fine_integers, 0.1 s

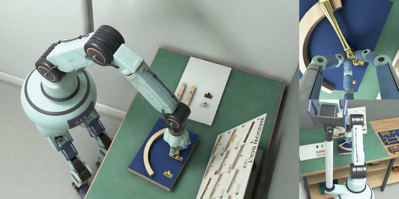R 500 128 59, 0 0 -100, 100 -9 0, 8, tips 0 -10 144, 16 11 146, -6 1 143. Base. Camera 983 -470 1550, -40 39 -83, 72 70 -2
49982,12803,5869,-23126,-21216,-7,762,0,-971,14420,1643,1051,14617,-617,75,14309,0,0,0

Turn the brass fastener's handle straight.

49919,12588,5769,-21390,-22964,-3,0,100,180,13747,-810,-697,12925,1078,6,13429,-2,-1,0
